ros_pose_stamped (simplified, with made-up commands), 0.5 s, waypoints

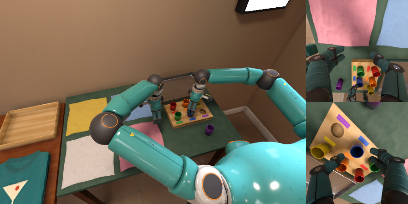R 486 27 953, 1 0 -100, -72 69 0, 61, tips 0 -40 145, 12 39 147, -12 39 146. L 459 269 998, 1 1 -100, 100 0 1, 61, tips 0 40 146, 12 -38 147, -12 -39 147. Base. Camera -32 399 1685, 64 -16 -75, -26 -97 -1
right_pose: {position: {x: 0.4863, y: 0.0272, z: 0.9525}, orientation: {x: -0.393, y: 0.919, z: -0.002, w: 0.002}}
right_gripper: {position: 0.0611}
right_thumb: {thumb_x: 0.0000, thumb_y: -0.0396, thumb_z: 0.1455}
right_index: {index_x: 0.0115, index_y: 0.0386, index_z: 0.1467}
right_middle: {middle_x: -0.0115, middle_y: 0.0385, middle_z: 0.1464}
left_pose: {position: {x: 0.4587, y: 0.2692, z: 0.9983}, orientation: {x: -0.708, y: -0.707, z: -0.009, w: 0.002}}
left_gripper: {position: 0.0615}
left_thumb: {thumb_x: 0.0000, thumb_y: 0.0400, thumb_z: 0.1455}
left_index: {index_x: 0.0115, index_y: -0.0384, index_z: 0.1467}
left_middle: {middle_x: -0.0115, middle_y: -0.0387, middle_z: 0.1467}
base: {forward: 0.0000, left: 0.0000, turn_left: 0.000}

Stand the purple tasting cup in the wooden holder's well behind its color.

right_pose: {position: {x: 0.3577, y: -0.0332, z: 0.9567}, orientation: {x: -0.393, y: 0.919, z: 0.000, w: -0.004}}
right_gripper: {position: 0.0615}
right_thumb: {thumb_x: 0.0000, thumb_y: -0.0399, thumb_z: 0.1455}
right_index: {index_x: 0.0115, index_y: 0.0390, index_z: 0.1467}
right_middle: {middle_x: -0.0115, middle_y: 0.0384, middle_z: 0.1464}
left_gripper: {position: 0.0621}
left_thumb: {thumb_x: 0.0000, thumb_y: 0.0395, thumb_z: 0.1455}
left_index: {index_x: 0.0115, index_y: -0.0387, index_z: 0.1468}
left_middle: {middle_x: -0.0115, middle_y: -0.0393, middle_z: 0.1466}
base: {forward: 0.0000, left: 0.0002, turn_left: 0.000}
